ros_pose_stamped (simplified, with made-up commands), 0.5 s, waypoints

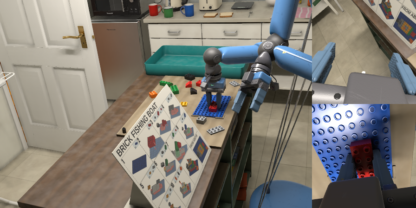R 395 14 898, 1 0 -100, -99 14 -1, 31. L 256 318 1055, 34 70 -63, 59 -68 -44, 94. Base. Camera 228 1400 1657, 26 -85 -46, -96 -24 -11
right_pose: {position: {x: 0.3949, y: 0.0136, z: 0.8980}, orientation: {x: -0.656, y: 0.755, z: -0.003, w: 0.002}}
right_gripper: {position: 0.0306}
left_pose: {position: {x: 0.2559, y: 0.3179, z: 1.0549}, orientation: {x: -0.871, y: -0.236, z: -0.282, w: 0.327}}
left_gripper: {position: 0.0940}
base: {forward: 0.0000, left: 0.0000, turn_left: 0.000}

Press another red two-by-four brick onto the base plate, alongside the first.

right_pose: {position: {x: 0.3953, y: 0.0139, z: 0.9053}, orientation: {x: -0.655, y: 0.755, z: -0.003, w: 0.002}}
right_gripper: {position: 0.0456}
left_pose: {position: {x: 0.2566, y: 0.3181, z: 1.0545}, orientation: {x: -0.871, y: -0.235, z: -0.282, w: 0.327}}
base: {forward: 0.0001, left: 0.0000, turn_left: 0.000}
